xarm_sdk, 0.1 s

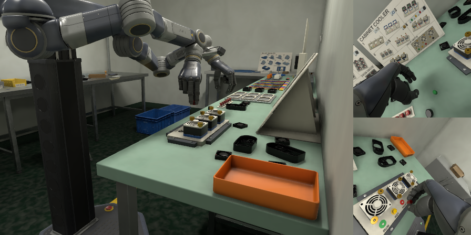R 431 129 100, 0 1 -100, 31 -95 -1, 6, tips 15 37 125, 24 58 125, 6 57 125, -10 42 58, -22 41 53. L 453 401 101, 0 0 -100, -100 1 0, 24, tips 15 -27 124, 23 -66 125, 6 -67 126, -10 -40 66, -22 -39 59. Base. Camera 777 -662 267, -45 85 -26, 88 47 0
right.set_servo_cartesian([430.8, 129.3, 100.4, -179.5, -0.1, 18.0])
right.set_gripper_position(49)
right.move_thumb(14.6, 36.9, 124.8)
right.move_index(24.2, 57.8, 124.9)
right.move_middle(5.7, 57.0, 125.4)
right.move_ring(-9.8, 42.2, 58.0)
right.move_little(-21.5, 40.8, 52.7)
left.set_servo_cartesian([452.6, 401.2, 100.6, 179.9, 0.2, -90.3])
left.set_gripper_position(214)
left.move_thumb(15.1, -27.2, 124.3)
left.move_index(23.4, -66.0, 125.3)
left.move_middle(6.5, -66.8, 125.5)
left.move_ring(-9.8, -40.2, 66.0)
left.move_little(-21.6, -38.7, 59.4)
base.move(0.0, 0.0, 0.0)

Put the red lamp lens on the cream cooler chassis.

right.set_servo_cartesian([430.6, 130.9, 100.0, -179.7, 0.0, 18.1])
right.set_gripper_position(0)
right.move_thumb(15.7, 43.9, 122.7)
right.move_index(23.4, 54.3, 123.7)
right.move_middle(5.9, 53.7, 124.3)
right.move_ring(-9.8, 42.4, 57.8)
right.move_little(-21.2, 40.8, 52.6)
left.set_servo_cartesian([452.7, 402.7, 99.6, 179.9, 0.1, -90.2])
left.set_gripper_position(213)
left.move_thumb(15.7, -28.0, 124.4)
left.move_index(23.3, -65.9, 125.3)
left.move_middle(6.5, -66.7, 125.6)
left.move_ring(-9.9, -40.4, 65.4)
left.move_little(-21.1, -38.8, 58.7)
base.move(-0.8, -26.8, 0.0)
